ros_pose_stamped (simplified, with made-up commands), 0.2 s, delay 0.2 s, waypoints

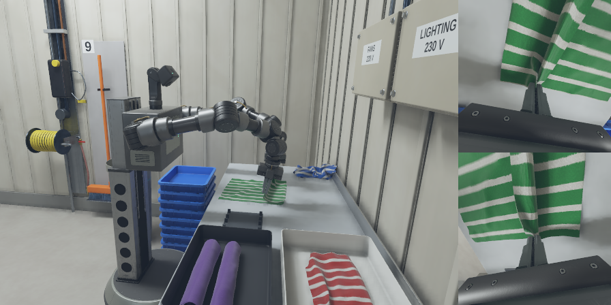R 608 -143 57, -19 1 -98, 98 0 -19, 2. L 646 114 51, -6 0 -100, -100 1 6, 3. Base. Camera 609 -1401 558, -13 96 -25, 99 14 1
right_pose: {position: {x: 0.6078, y: -0.1428, z: 0.0568}, orientation: {x: -0.706, y: -0.702, z: 0.065, w: 0.069}}
right_gripper: {position: 0.0022}
left_pose: {position: {x: 0.6457, y: 0.1136, z: 0.0512}, orientation: {x: 0.703, y: -0.711, z: -0.021, w: 0.023}}
left_gripper: {position: 0.0027}
base: {forward: 0.0000, left: 0.0000, turn_left: 0.000}

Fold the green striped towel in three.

right_pose: {position: {x: 0.6022, y: -0.1429, z: 0.0506}, orientation: {x: -0.706, y: -0.701, z: 0.068, w: 0.071}}
right_gripper: {position: 0.0000}
left_pose: {position: {x: 0.6458, y: 0.1140, z: 0.0506}, orientation: {x: 0.702, y: -0.711, z: -0.021, w: 0.023}}
left_gripper: {position: 0.0000}
base: {forward: -0.0003, left: 0.0000, turn_left: 0.000}
